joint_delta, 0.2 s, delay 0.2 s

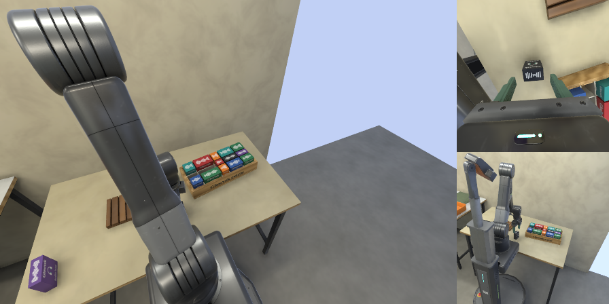R joints -9 33 126 0 20 -69, 339 -21 112, 0 0 -100, 98 -20 0, 72. Torso joints 524. Base. Camera -95 -36 769, 64 -32 -70, -44 -90 0

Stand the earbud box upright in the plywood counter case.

R502512498503490495500 B500500500
